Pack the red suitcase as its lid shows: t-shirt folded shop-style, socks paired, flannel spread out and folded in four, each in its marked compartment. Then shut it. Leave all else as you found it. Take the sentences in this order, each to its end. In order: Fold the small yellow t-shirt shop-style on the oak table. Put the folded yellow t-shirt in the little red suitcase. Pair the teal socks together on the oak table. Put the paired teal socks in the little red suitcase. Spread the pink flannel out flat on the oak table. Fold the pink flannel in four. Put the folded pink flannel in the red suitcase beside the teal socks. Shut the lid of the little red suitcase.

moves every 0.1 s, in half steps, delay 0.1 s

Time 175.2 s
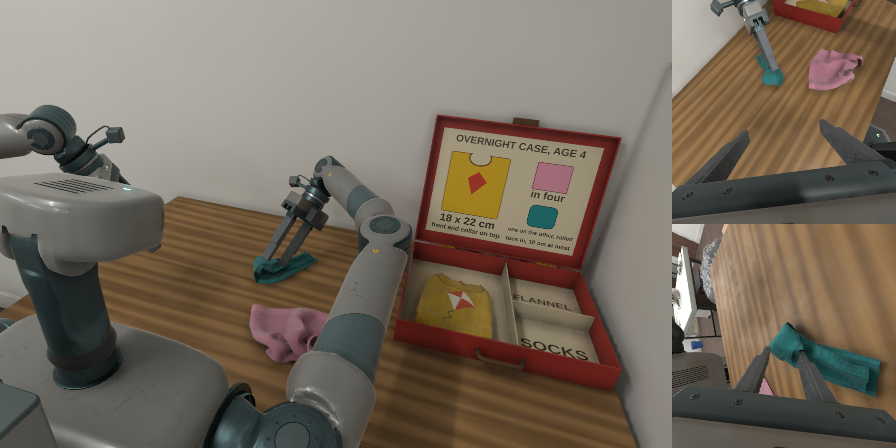C528 R470652473451575455555567551050e531605423 L411618445549585520538499408127e299579410

hold
hold
hold
hold
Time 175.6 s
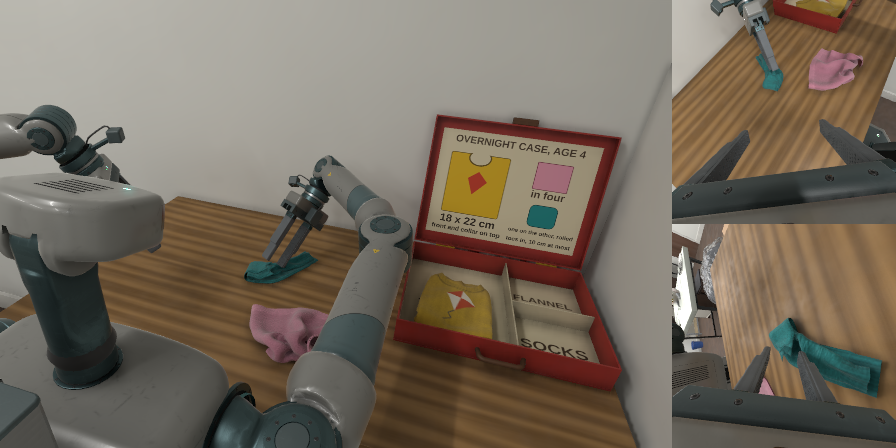C528 R470652473451575455555567550050e531605423 L411618445549585520538499408127e299579410

hold
R501498498
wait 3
R501496498
R506486501505504495500
R509474504510508489500
R512464507515510484500
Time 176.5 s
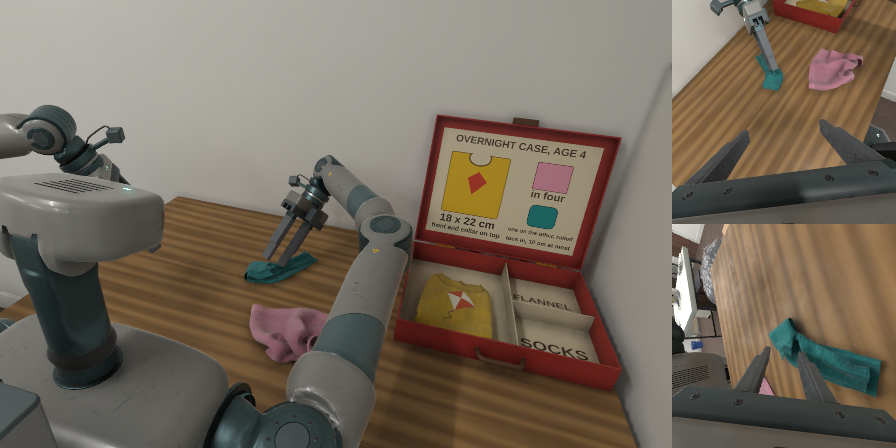C528 R470651474451575455555566551050e531604423 L411618445549585520538499408127e299579410

R512464507514512482500
R505472505514512480500
R500482500511514477500
R493486496510514475500
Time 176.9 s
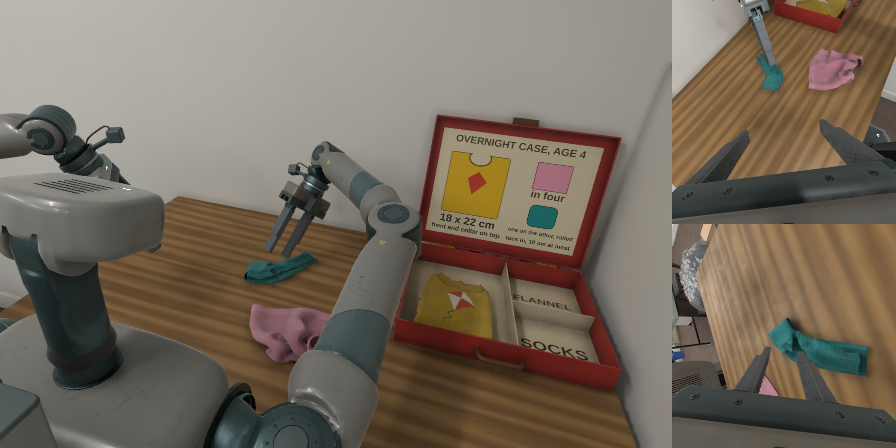C528 R472645475458584466567554551050e534595420 L411618445549585520538499408127e299579410

R492486494510516475500
R490486492510516475500
R488488495510516475503
R486488493510516475500
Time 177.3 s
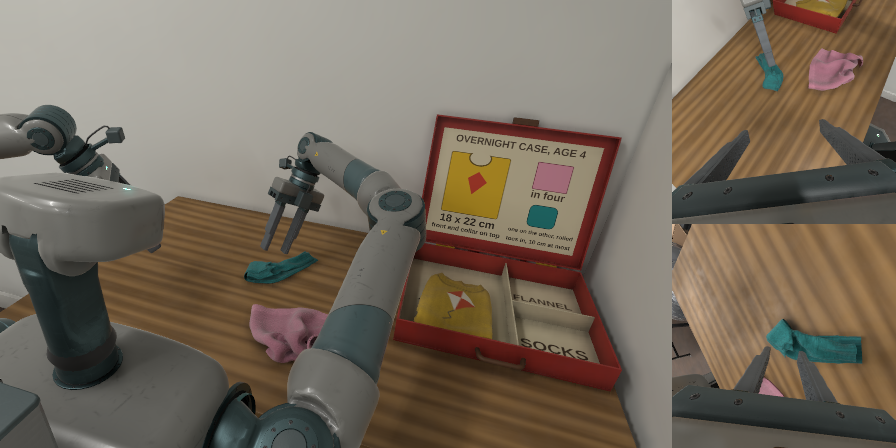C528 R470644475468591474577541548050e534588418 L411618445549585520538499408127e299579410

R486490493510516473500
R484490492510516473500
R484492492510516473500e463452491
R484494492510514475500
